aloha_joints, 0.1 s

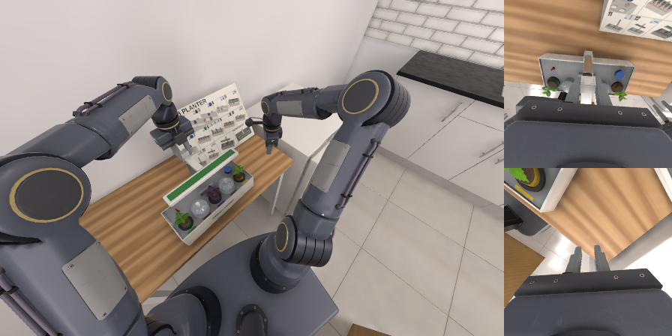R joints 33 22 22 97 -32 61 -59, 442 -361 152, 0 0 -100, 88 -47 0, 24. L joints -39 44 -9 66 -9 83 51, 491 -28 264, -4 -1 -100, 29 -96 0, 27. Torso joints 505. Base. Camera 37 -38 710, 51 -30 -81, -50 -86 0
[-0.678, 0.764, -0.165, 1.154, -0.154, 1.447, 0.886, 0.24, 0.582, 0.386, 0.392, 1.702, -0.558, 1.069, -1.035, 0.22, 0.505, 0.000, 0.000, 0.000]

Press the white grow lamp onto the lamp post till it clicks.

[-0.672, 0.766, -0.162, 1.161, -0.149, 1.439, 0.882, 0.14, 0.582, 0.386, 0.392, 1.702, -0.559, 1.069, -1.035, 0.22, 0.505, 0.000, 0.000, 0.000]
